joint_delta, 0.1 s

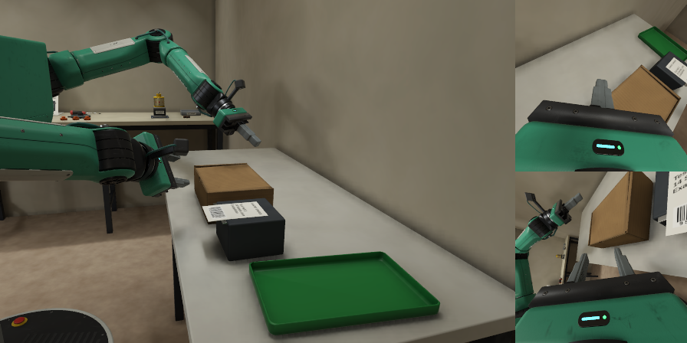R joints 90 73 -105 121 -36 17 -9, 541 -191 952, 39 85 -35, 36 -49 -79, 50. L joints 112 30 -124 100 -133 22 71, 727 44 970, 65 -51 -56, -61 -79 0, 0. Torso joints 560. Base. Camera 634 -912 1156, 10 96 -27, 99 -10 3

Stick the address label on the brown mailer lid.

R447532536504570472485497 L537477472498624488407500 T499 B500500500
